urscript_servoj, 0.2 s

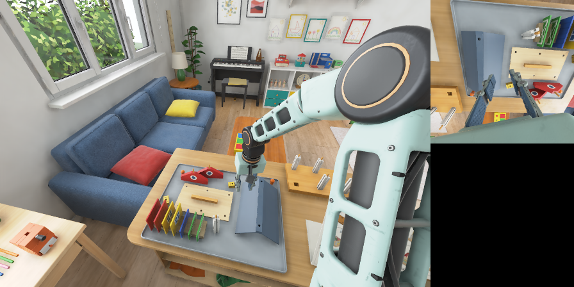R joints 4 27 25 116 -19 36 14, 462 135 218, 8 3 -100, -33 94 0, 40. Torso joints 442. Base. Camera 3 154 809, 75 17 -63, 22 -97 0
servoj([0.0686, 0.4758, 0.4392, 2.0245, -0.3358, 0.6258, 0.2517])
rq_move(181)
set_torso([0.442])
set_base([0.000, 0.000, 0.0000])

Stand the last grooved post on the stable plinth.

servoj([-0.0105, 0.4553, 0.4751, 2.0578, -0.3285, 0.6806, 0.3197])
